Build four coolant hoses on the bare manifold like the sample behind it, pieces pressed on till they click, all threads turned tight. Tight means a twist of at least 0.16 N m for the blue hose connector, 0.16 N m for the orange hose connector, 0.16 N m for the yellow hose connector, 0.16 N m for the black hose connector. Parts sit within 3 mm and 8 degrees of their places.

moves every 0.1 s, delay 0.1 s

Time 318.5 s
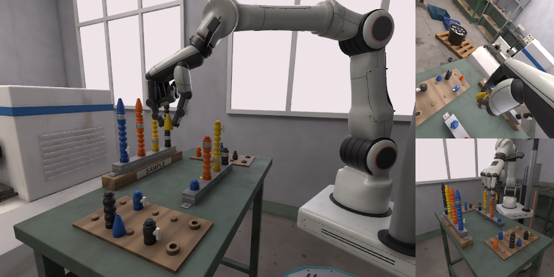C512 R472518386499600500400499506005t521548676i522585677m509564589r486560580l469560572e611458406

R538487536
R538489537
R537492537
R538496537
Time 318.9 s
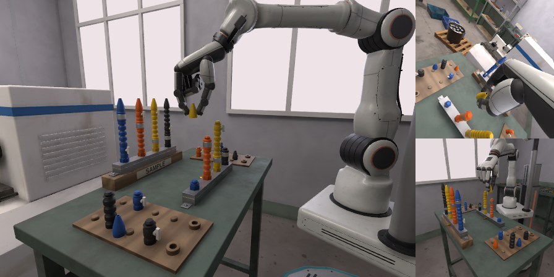C512 R489510404498600500400498506005t521548676i522585677m509564589r486560580l469560572e627456408

R537500535
R530506529t505524492r499501499
R522510522
R512508512
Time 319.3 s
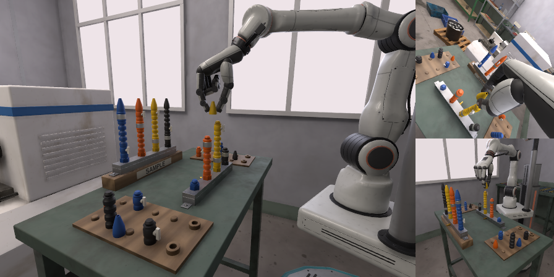C512 R504510418498600500400498506005t521548676i522585677m509564589r486560580l469560572e640457406

R504503504
hold
hold
R501505501500500499500
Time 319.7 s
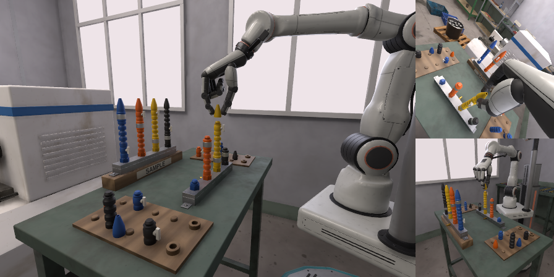C512 R506512421499600501400499506005t522548676i522585677m509564589r485561579l469560572e641457405

R502509502
R502510502
R501508501
R501508501
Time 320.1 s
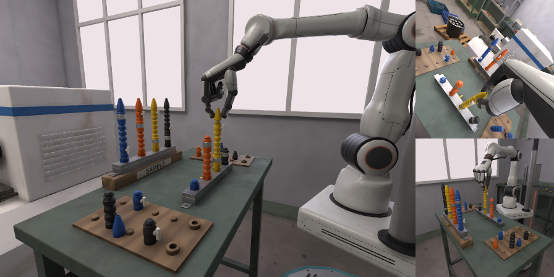C512 R507516422500600501400500506005t522548676i522585677m509564589r485561579l469560572e641457405

R501509501
R501508500
R501510500
R501513500
